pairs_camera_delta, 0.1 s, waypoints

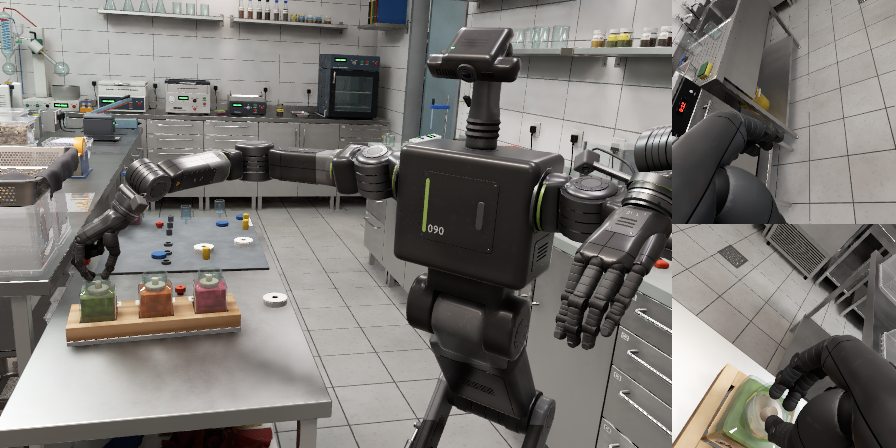R -493 104 1241, -5 97 26, -95 3 -30, 12, tips 15 34 123, 24 63 125, 6 59 123, -10 42 59, -22 41 54. L 304 113 708, -5 96 26, 78 -13 61, 96, tips 15 12 123, 21 -106 124, 4 -106 125, -13 -107 122, -28 -104 102. Base. Camera 585, 5 -96 -26

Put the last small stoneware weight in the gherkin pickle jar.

R: position x=+1 y=+0 z=+0 rotation rx=+0.2 ry=+0.2 rz=-0.4 grip=+24 thumb thumb_x=+0 thumb_y=-15 thumb_z=+1 index index_x=+0 index_y=+7 index_z=+0 middle middle_x=+1 middle_y=+15 middle_z=+2 ring ring_x=+0 ring_y=-1 ring_z=+2 little little_x=+1 little_y=-1 little_z=+3 | L: position x=-1 y=+0 z=+0 rotation rx=+0.1 ry=+0.0 rz=+0.0 | base forward=+0 left=+0 turn_left=+0.0
